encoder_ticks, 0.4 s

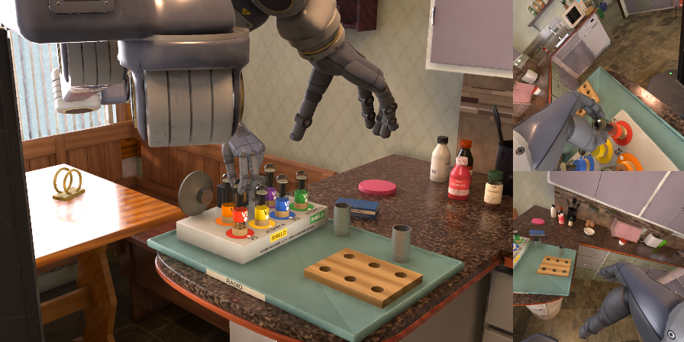R joints -74 94 45 140 -86 -109 -51, 324 -124 413, 2 26 -96, 100 -4 2, 96, tips 15 -12 123, 21 106 124, 4 106 125, -13 107 122, -28 104 102. L joints 82 70 -89 80 107 -82 -85, 411 370 170, 1 0 -100, -19 98 0, 23, tips 15 -27 124, 24 -64 126, 7 -65 125, -10 -43 56, -22 -41 51. Torso joints 781. Base. Camera -134 -797 603, 43 85 -30, 89 -45 0
1202,3115,2563,3636,1074,803,1464,96,15,-12,123,21,106,124,4,106,125,-13,107,122,-28,104,102,2979,2841,1032,2955,3262,1117,1085,23,15,-27,124,24,-64,126,7,-65,125,-10,-43,56,-22,-41,51,781,0,0,2048

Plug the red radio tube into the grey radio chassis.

1202,3115,2563,3636,1074,803,1464,96,15,-12,123,21,106,124,4,106,125,-13,107,122,-28,104,102,2985,2832,1031,2953,3263,1121,1083,8,17,-47,118,22,-54,122,6,-56,122,-11,-43,55,-21,-41,51,781,0,0,2048
